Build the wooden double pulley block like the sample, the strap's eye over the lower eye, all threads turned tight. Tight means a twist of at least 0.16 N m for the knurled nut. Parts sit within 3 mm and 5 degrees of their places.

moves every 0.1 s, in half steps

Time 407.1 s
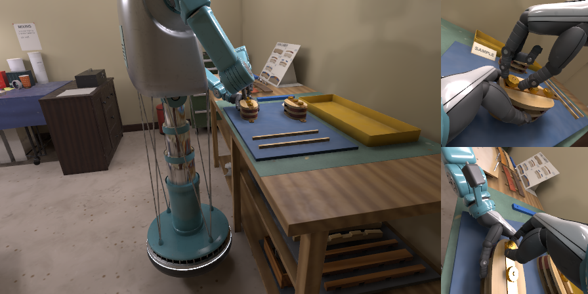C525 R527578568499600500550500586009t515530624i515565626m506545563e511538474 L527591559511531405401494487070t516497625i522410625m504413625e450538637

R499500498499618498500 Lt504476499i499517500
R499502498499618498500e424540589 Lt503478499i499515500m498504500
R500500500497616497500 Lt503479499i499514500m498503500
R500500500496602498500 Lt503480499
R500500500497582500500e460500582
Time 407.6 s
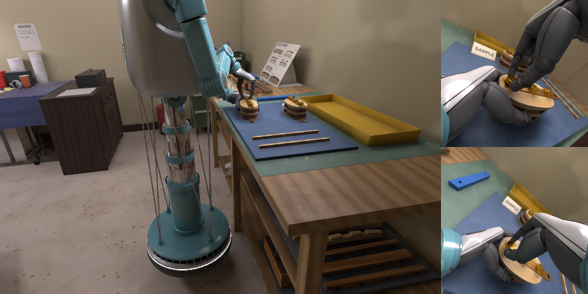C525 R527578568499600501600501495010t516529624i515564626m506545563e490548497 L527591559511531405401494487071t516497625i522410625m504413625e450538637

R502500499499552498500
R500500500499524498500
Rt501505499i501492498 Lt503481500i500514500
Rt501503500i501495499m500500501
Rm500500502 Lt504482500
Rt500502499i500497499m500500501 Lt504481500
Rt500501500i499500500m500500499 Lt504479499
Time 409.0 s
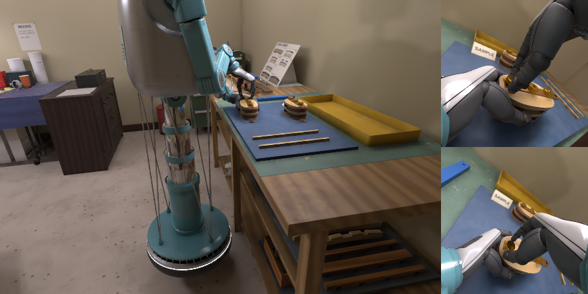C525 R527578568500600500598500478017t515525624i515569626m506544565e488547503 L527591559511531405401494487071t516497625i522410625m504413625e450537636

Ri500501499m500500506 Lt504479499i499515500
Rm500500503 Lt504478499
Rm500500502
R500498500500484500500m500500502 Lt503479499
R499494498500458500500m500500502
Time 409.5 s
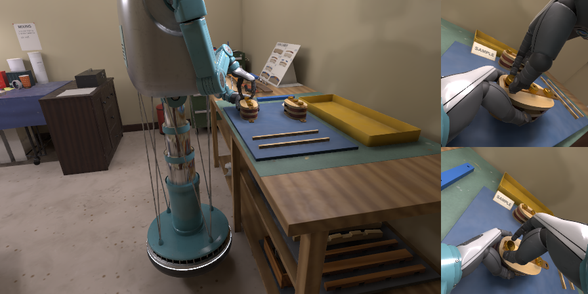C525 R527578568500600500599500486017t515525624i515570625m506544570e488547502 L527591559510531405401494487071t516497625i522410625m504413625e450537636

R499492498500428500500m500500502
R499492498500404500500i500499500m500500502e558490411
R499494498500390500500m500500502e575476399
R499498498501386502500m500500502
R502500499500386503500m500500502
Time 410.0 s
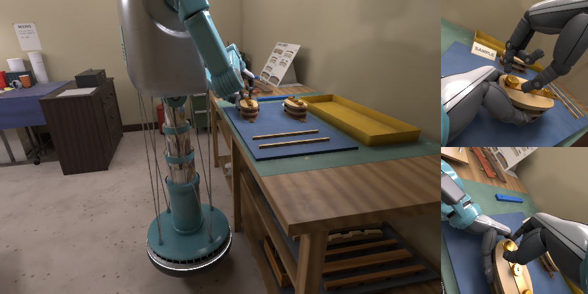C525 R527577568501600500578500563017t515525624i515569625m506544573e503543480 L527591559510531405401494487071t516497625i522410625m504413625e450537637

R502500499500386503500
R503500497501384502500 Lt504480499
R504498499501384502500
R506498500501388502500
R507498502500390503500
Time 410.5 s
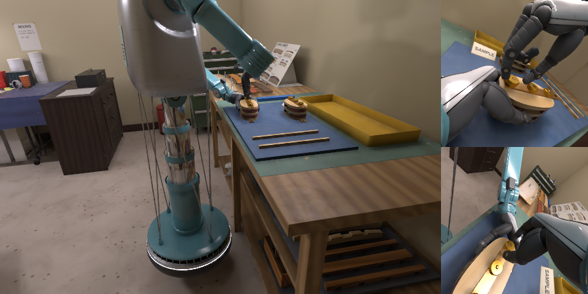C525 R527577567501600499475501597017t515525624i515569625m506544574e526525473 L527591559511531405401494487071t516497624i522410625m504413625e450537637

R505500503500390503500 Lt503482500i499514500
R503498503500388503500 Lm499502500
R503498503500386503500 Lt503483500i499513500
R503498503501384502500 Lt503481500
R501502504501384502500
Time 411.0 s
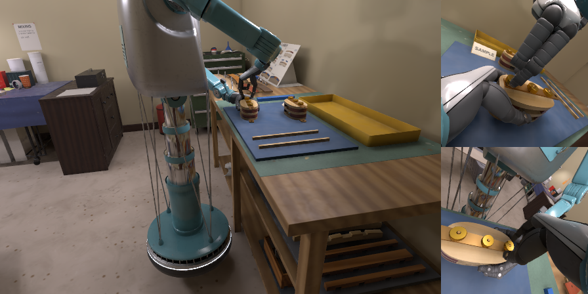C525 R528577568500600501404500527017t515525624i515569625m506544574e535517495 L527591559510531405401494487071t516497625i522410625m505413625e450537637

R498506504500386500500 Li499514500m498503500
R497506503499396498500 Lt503480499i499515500
R497508500499416498500 Lt503479499
R499506498499446498500
R500504500499476498500
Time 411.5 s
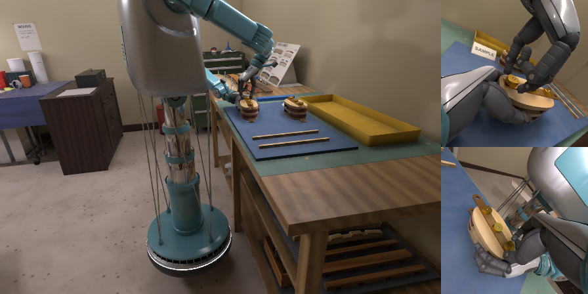C525 R527578568500600500410500455017t515525624i515569625m506544574e532512517 L527591559510531405401494487071t516497625i522410625m505413625e450537637

R500502500 Lt504480499
hold
R500500500500500500500
Rt500505500i500495500 Lt503481500i500514500
Ri501490500 Lt503482500
Ri500491500
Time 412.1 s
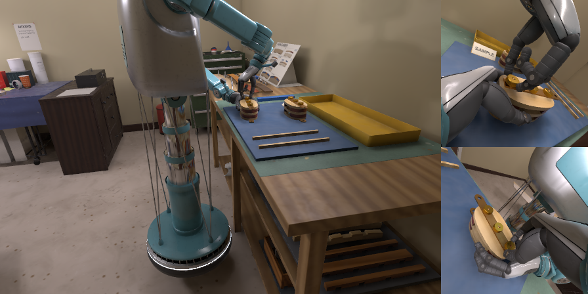C525 R527578568500600500411500455011t516527625i516564626m506544574e532512517 L527591559510531405401494487071t516497625i522410625m505413625e450537637

Rt500499500i500498500 Lt503481500i499514500
Rt500505499i500498499
Rt500509498i501494498m500500497
Rt500512497i501491497 Lt504479499i499515500
Rm500500497 Lt504478499m498504500
R500500500500514500500t501511497i502490497m500500497 Li499516500
R501500502500538500500m500500497 Lt504479499
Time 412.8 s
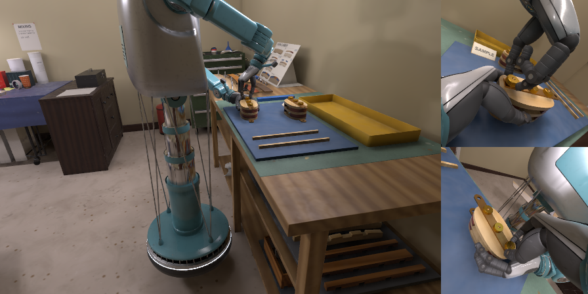C525 R527578568500600500410500456010t515529624i515564625m507544571e532512517 L527591559510531405401494487071t516497625i522410625m505413625e450537637

R503502500500568500500m500500497
R504502499500594500500e515520416
R504502499500608500500m500500497
R503500497500614500500
R502502496500616500500 Lt503480500i499515500m498503500
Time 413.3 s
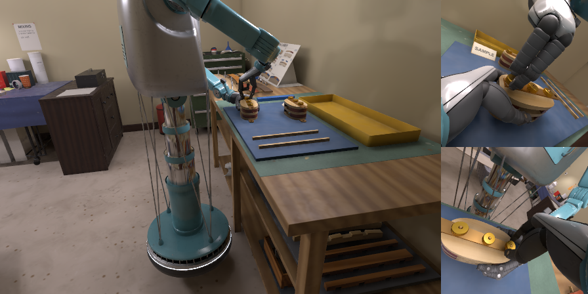C525 R527578568500600499408500539009t515530624i516564625m507544566e534518495 L527591559510531405401494487071t516496625i522410625m505413625e450537637

R502502496502614499500i500489497m500500497
R502502496502614499500
R500502497500612500500e456536424 Lt503479499i499516500m498504500
R500502497500610500500e438552445 Lt503476498i499518499m499505499
R500502497502612499500 Lt503475498i499519499
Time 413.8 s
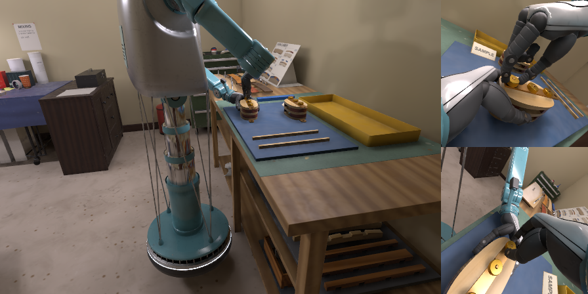C525 R527578568499600499486501599009t515530624i515565625m507544563e525527473 L527591559510531405401494487070t516496625i522409625m504413625e450537637

R500502497502614499500
R499502498499616498500 Lt503477499i500516500
R500502500499616498500m500501499 Lt503478499m498504500
R502502499499616498500 Lt503479499
R500502497499616498500e418542589
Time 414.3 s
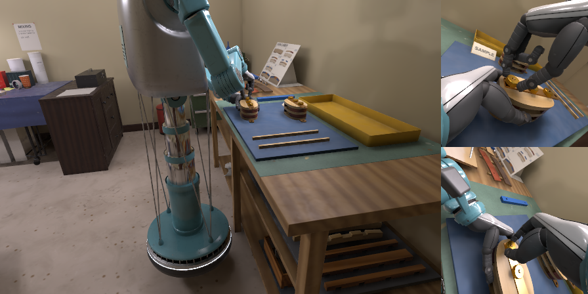C525 R527578568499600501579500562009t515530624i515565626m507545562e501544480 L527591559510531405401494487071t516497625i522410625m505413625e450537636

R500502500496618498500 Lt503480499i499515500
R500500500496608498500e441514603
R500500500497586500500
R502500499497558500500 Lm498503500
R502500499497528500500t502506499i501491498 Lt503481500
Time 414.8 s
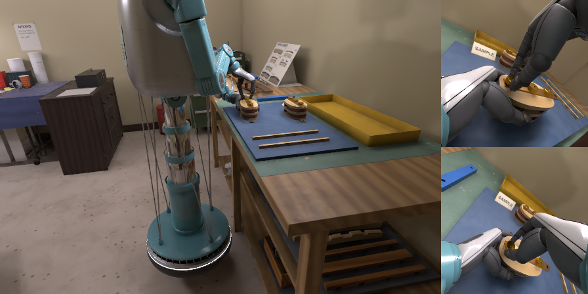C525 R527578568500600501598501482010t515530624i515564625m507545562e487548503 L527591559510531405401494487071t516497625i522410625m505413625e450538636

Rt502503500i501494499m500500501 Li499514500
Rm500499503 Lt503482500
R497502500500500500500t501505499i501495499 Lt504480499i499515500
Rm500499503 Lt504478499m498504500
hold
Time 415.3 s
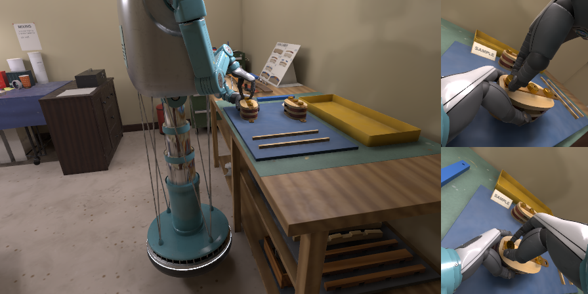C525 R527578568500600500598500478010t516529624i516564626m507544565e487547504 L527591559510531405401494487071t516497625i522410625m505413625e450537637

R500500500t500503499i500497499
Rt500499500i500499500m500500499 Lt504480499
Ri500501500
Rt500498500i500501500
Rt500497500i500502500
Rt500497500i500502500
Rt500497500i500503500 Lt503482500i499514500m498503500
Ri500503500m500500503
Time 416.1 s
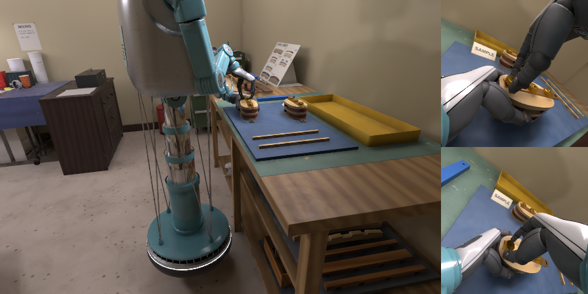C525 R527578568500600500598500478016t516525624i515568626m507544565e487547504 L527591559511531405401494487071t516497625i522410625m505413625e450538637

Rt500499500m500500506
Rm500500506 Lt503481500
R500498500500488500500m499500506
R498496501500464500500t500501500i500499499m499499503
R498492501500436500500m500500502e536500438 Lt503479499i499515500
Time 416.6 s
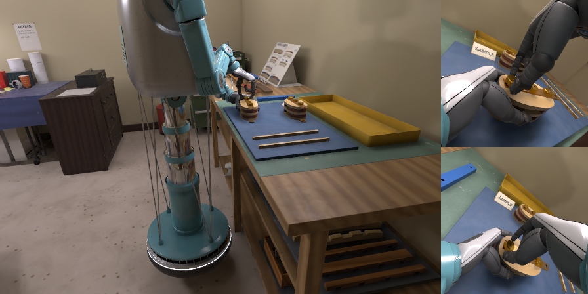C525 R527578568500600500599500485018t516524624i515570626m506543572e488548501 L527591559510531405401494487071t516497625i522410625m505413625e450537637

R499492498500408500500m500501501e555492411 Lt503478499i499516500m498504500
R500494497500392500500m500501501e570480398
R500496497501386502500 Lt504479499
R502498499501384502500
R502500499501384502500
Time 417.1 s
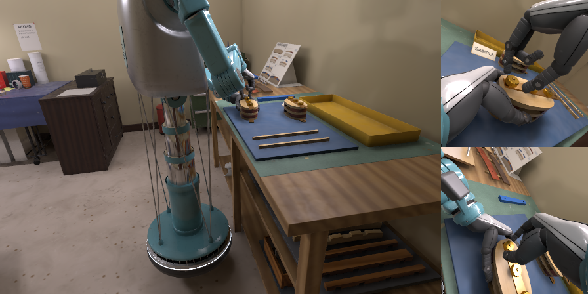C525 R527577567500600499566500575017t516525624i516569625m506544574e506541477 L527591559510531405401494487071t516497625i522410625m504413625e450537637

R503500497501386502500
R504498499501386502500
R506498500501388502500
R508498501500390503500
R507498502500390503500
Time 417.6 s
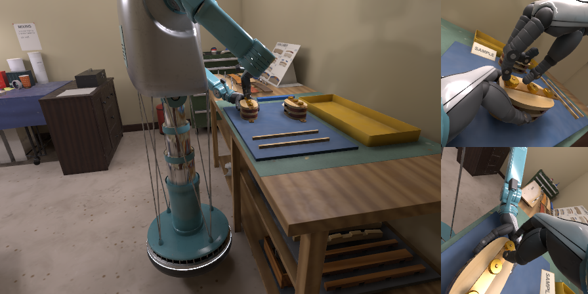C525 R527577567501600499479501598017t516525624i516569625m506544574e528524475 L527591559510531405401494487071t516497625i522410625m504413625e450537637

R505498503501388502500
R503498503501386502500
R501498504501384502500
R501500504498384501500
R500504503500384500500
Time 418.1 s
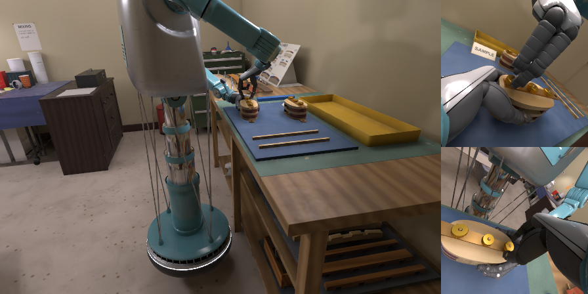C525 R528577568500600500402500521017t516525624i515569625m506544574e535516499 L527591559510531405401494487071t516497625i522410625m504413625e450537637

R497506503500392500500
R498508501499412498500
R498508501499440498500
R500504500499470498500
hold
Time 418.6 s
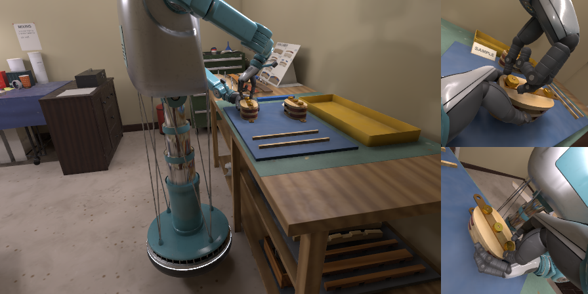C525 R527578568499600500410500456017t516525624i515569625m506544574e532512517 L527591559510531405401494487071t516497625i522410625m504413625e450537636

hold
hold
Rt499504500i499497500 Lt503480499i500515500
Rt499505500i500492500
Ri500491500
Rt500500499i500496500
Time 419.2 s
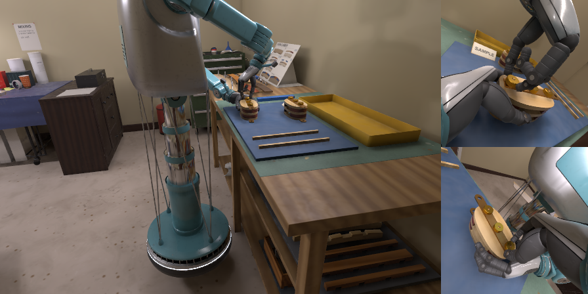C525 R527578568500600500411500455012t515527625i515565625m506544574e532512517 L527591559510531405401494487071t516497625i522410625m504413625e450537637

Rt500503499i500499499
Rt501508498i501496498m500500499 Lt503482500i499514500m498503500
Rt501512497i501492497m500500497
Ri501491498
R500500500500510500500t501510498m500500497 Lt503480500
R501500502500532500500m500500497 Li499515500
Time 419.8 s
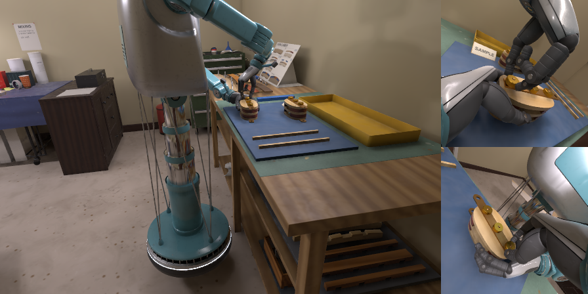C525 R527578568500600500408500460010t515529624i515564625m506544570e532512517 L527591559510531405401494487071t516497625i522410625m504413625e450537637

R503502500500560500500m500500497 Lt503479499
R504502499500590500500m500500497e516520420 Lt503478499i499516500m498504500
R504502499500608500500 Lt504477499i500517500
R503502497500614500500m500500497
R503502497500614500500
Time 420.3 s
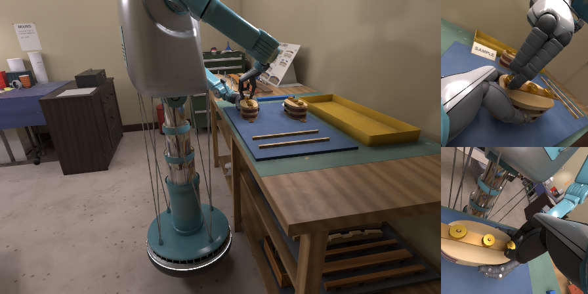C525 R527578568500600499411500545009t515530624i515565625m506544566e534518496 L527591559510531405401494487071t516496625i522409626m504412625e450537637

R502502496502614499500
R502502496502614499500t501508498m500500497
R500502497501612502500
R499502498500612500500e439548441
R497502497500612500500
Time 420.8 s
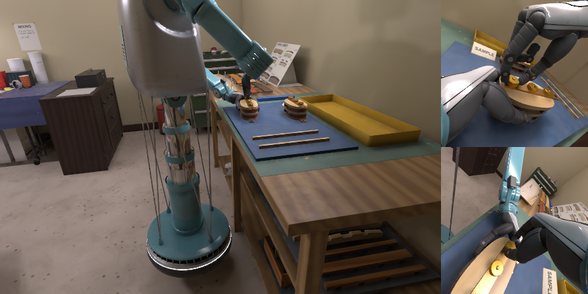C525 R527578568499600499482501598009t515530624i515565625m507544563e526526474 L527591559510531405401494487070t516496625i522410626m505413625e450537637

R499502498502614499500i502489497m500501500
R502504499500616497500
R502502499499616498500
R500502497499616498500i501490497
R499504498499618498500e410548585
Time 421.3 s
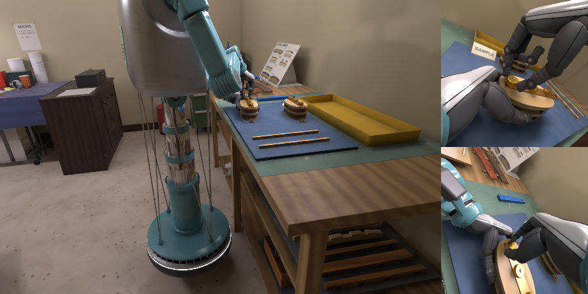C525 R527578568499600501583500556009t515531624i515565625m507545563e502544480 L527591559510531405401494487070t516496625i522410626m505413625e450537636

R500504500497618500500
R502502499497610500500e437516604
R500502497496590498500
R500502497496564498500e481496564
R500500497497534500500
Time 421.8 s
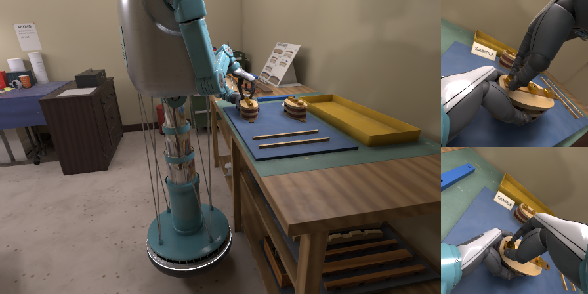C525 R527578568500600501598500480010t516530624i515565625m507545563e487548502 L527591559511531405401494487070t516496625i522410626m505413625e450538636

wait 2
Rt500507498
Rt500503499i501496499
Rt499500500i500501500
Rt500499500
Rt500499500i500502500
Rt500498500i500502500
Rt500498500i500502500
hold
Rt500498500m500499505
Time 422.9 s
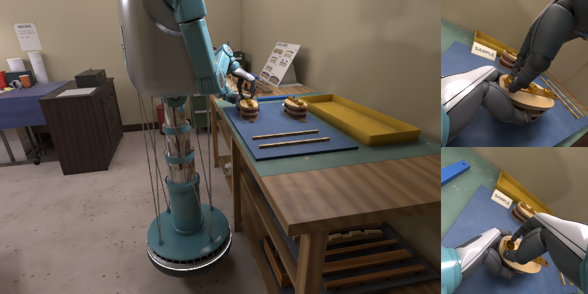C525 R527578568500600500598500478015t516526624i515568625m507545563e487547503 L527591559511531405401494487070t516496625i522410626m505413625e450538637

R500498500500482500500m500498507
R498494501500456500500i500501500m500498508
R500492500500426500500m500500506e544498428
R499492498500402500500e564488406
R500496497500390500500m500500502e573474398
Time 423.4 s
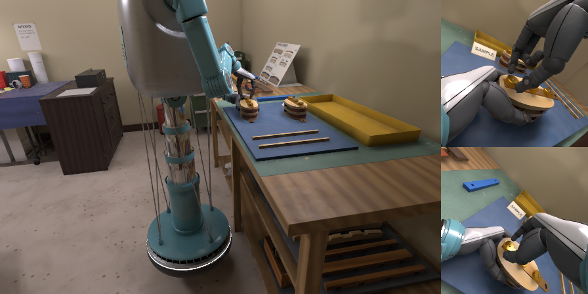C525 R527577568500600499596500527016t516525624i515569625m507543572e496547490 L527591559511531405401494487070t516496625i522410626m505413625e450538637

R499498498501386502500t499499500m500500502
R500498500501384502500
R502500499501384502500
R503500497500386503500
R504500499500386503500
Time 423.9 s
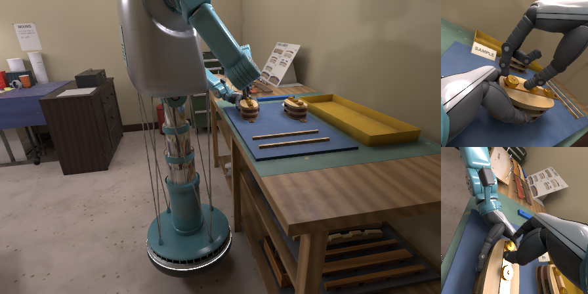C525 R527577567501600499534500594017t515524624i515569625m507543574e518532472 L527591559511531405401494487070t516496625i522410626m505413625e450537637

R506498500501388502500
R507498502501390502500
R505498503500388503500
R504498505500386503500
R503498503500386503500
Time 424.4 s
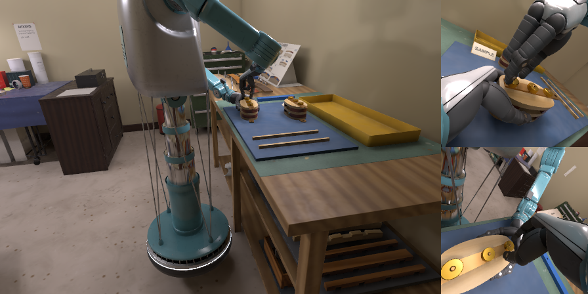C525 R528577567501600499429501570017t515524624i515569625m507543574e534519484 L527591559511531405401494487070t516496625i522410626m505413625e450537637

R501500504501386502500
R501502504501384502500
R500506503500384500500
R498506501499398498500
R497508500499420498500 Li498517499m499505499
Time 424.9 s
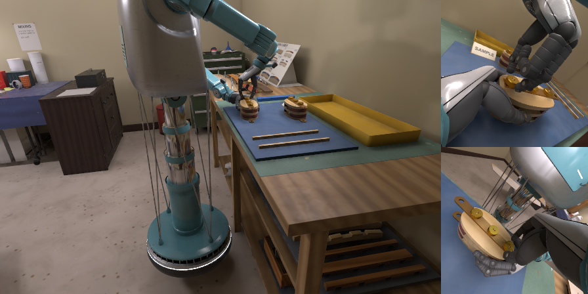C525 R527578568499600501403500476017t515524624i515569625m507543574e534513512 L527591559510531405401494487070t516496625i522410626m505413625e450537636

R497506500499448498500
hold
hold
hold
R500502500500500500500 Lt504479499i499516500m499504500
Rt500506500i500495500
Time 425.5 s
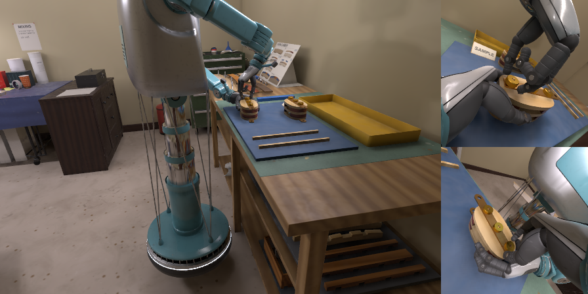C525 R527578568500600500411500455017t515524624i515569625m507543574e532512517 L527591559510531405401494487071t516497625i522410625m505413625e450537637

R500500500t500510500i500490500
Rt500503499i500497499m500500499
Rt501506498i501495498m500500497
Rt501509497i501493497
Rm500500497
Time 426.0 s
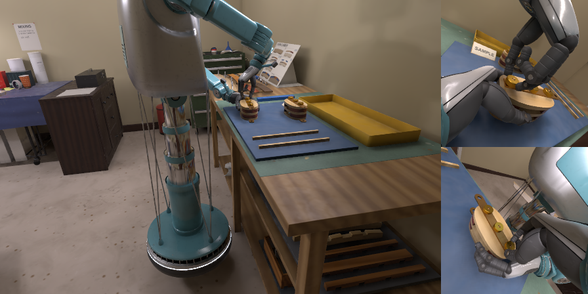C525 R527578568500600500411500455010t515529624i516564624m507543572e532512517 L527591559510531405401494487071t516497625i522410625m505413625e450537637

R500500500500516500500m500500497
R503500500500540500500t501509498m500500497
R503500500500570500500m500500497e515514440
R504500499500596500500i501493498m500500497
R503500497500610500500
